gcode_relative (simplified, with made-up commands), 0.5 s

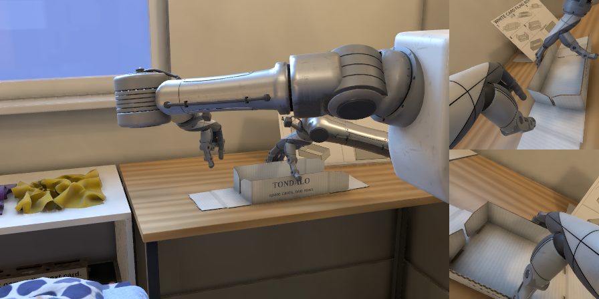R 656 126 811, -9 25 -96, 100 4 -8, 104, tips 6 -35 117, 25 136 119, 6 134 120, -11 136 115. L 658 323 882, 1 -21 -98, -71 69 -16, 22, tips 14 -24 135, 16 -78 136, 7 -47 80, -11 -44 71. Base. Camera -709 713 1305, 92 -28 -27, -29 -96 -1

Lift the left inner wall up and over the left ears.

T1 M100 (thumb) 1.0 -0.2 0.9
T2 G91 G1 X-27.0 Y61.7 Z-22.3 A3.6 B12.6 C15.4 S25.5
T2 M100 (thumb) -0.2 1.9 0.0
T2 M100 (index) 0.2 -1.6 -0.9
